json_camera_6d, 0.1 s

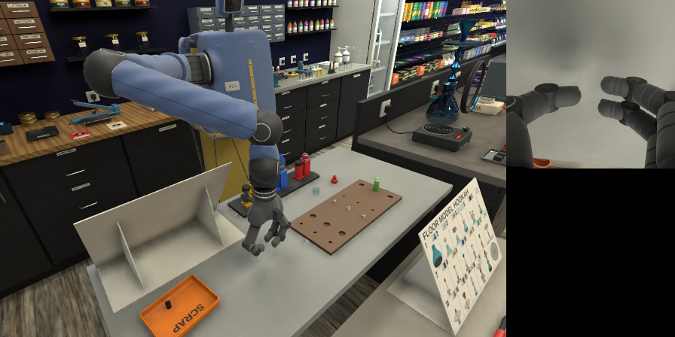R 39 227 813, 5 88 48, 72 -36 59, 20, tips 0 -23 158, 15 20 160, -15 20 160. Base. Camera 640, -5 -88 -48
{"arm": {"position": [0.039, 0.227, 0.813], "rotation": [-0.693, -0.317, 0.647, 0.719, -0.361, 0.594], "gripper": 0.020, "thumb": [0.000, -0.023, 0.158], "index": [0.015, 0.020, 0.160], "middle": [-0.015, 0.020, 0.160]}, "base": [0.000, 0.000, 0.000]}

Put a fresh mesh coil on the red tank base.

{"arm": {"position": [0.081, 0.209, 0.840], "rotation": [-0.681, -0.324, 0.657, 0.731, -0.357, 0.582], "gripper": 0.021, "thumb": [0.000, -0.023, 0.158], "index": [0.015, 0.021, 0.160], "middle": [-0.015, 0.020, 0.160]}, "base": [0.000, 0.000, 0.000]}
